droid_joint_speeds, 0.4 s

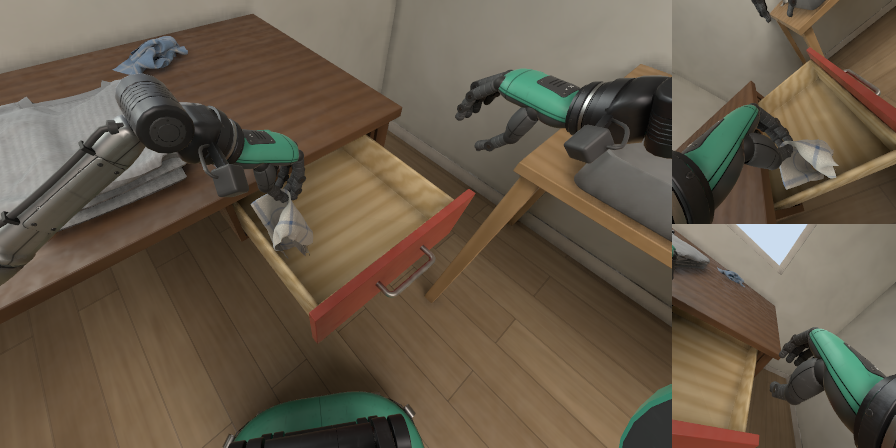R joints 20 115 -23 127 -9 -3 113, 526 -294 930, 43 19 -88, 81 36 47, 42, tips 15 18 124, 21 75 125, 4 75 125, -13 76 122, -28 78 109. L joints 58 36 -48 116 60 -73 2, 490 17 848, 4 -6 -100, -53 85 -7, 0, tips 15 -41 123, 21 -55 125, 5 -53 124, -13 -49 122, -28 -51 109. Torso joints 169. Base. Head -8 42. Camera 177 -12 1199, 57 -10 -82, -14 -99 3

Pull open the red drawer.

[0.17, -0.06, -0.11, 0.03, 0.76, 0.00, -0.81, 0.56, 0.000, 0.000, 0.000, 0.000, 0.000, 0.000, 0.000, 0.000, 0.000, 0.000, 0.000, 0.000, 0.000, 0.000, 0.000, -0.07, -0.04, 0.09, 0.04, -0.06, -0.06, -0.02, 1.00, 0.000, 0.000, 0.000, 0.000, 0.000, 0.000, 0.000, 0.000, 0.000, 0.000, 0.000, 0.000, 0.000, 0.000, 0.000, -0.014, 0.000, 0.000, 0.000, 0.00, 0.00]
